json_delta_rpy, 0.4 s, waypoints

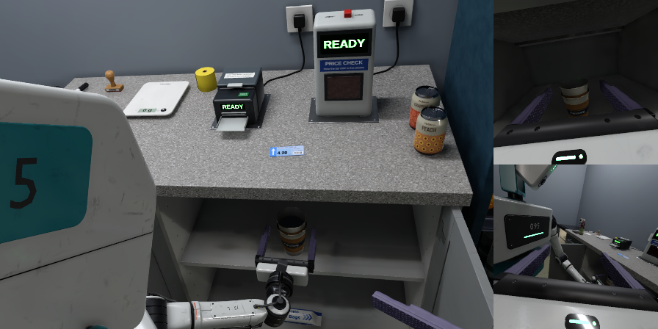R 332 -87 1065, -24 97 -7, 97 24 5, 128. L 604 409 662, 73 68 -3, 68 -73 0, 120. Camera 129 -267 1553, 38 70 -61, 82 -56 -13

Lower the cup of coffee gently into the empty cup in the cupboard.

{"right": {"position": {"x": 0.0, "y": 0.0, "z": 0.1}}, "left": {"position": {"x": -34.3, "y": -39.5, "z": 8.4}, "rotation": {"roll": 0.2, "pitch": -0.3, "yaw": 0.1}}}
